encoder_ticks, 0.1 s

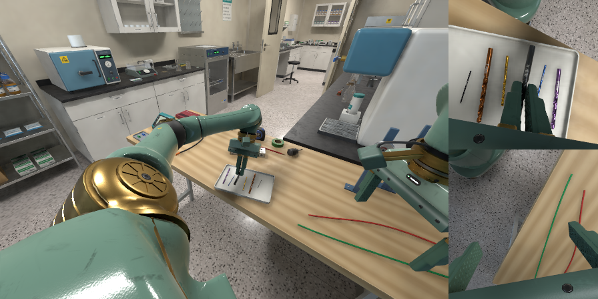R joints 120 -6 -97 74 -101 106 -110, 447 97 228, 0 0 -100, 43 90 0, 110. L joints 56 69 -47 77 143 -135 95, 409 487 49, -31 -25 -92, -63 78 0, 7. Torso joints 299. Camera 123 78 502, 38 72 -57, 88 -47 0
3415,1980,949,2892,901,3257,795,110,2680,2833,1518,2928,3670,507,3125,7,299

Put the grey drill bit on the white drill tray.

3415,1980,949,2892,901,3257,795,110,2640,2837,1539,2953,3610,563,3094,4,299
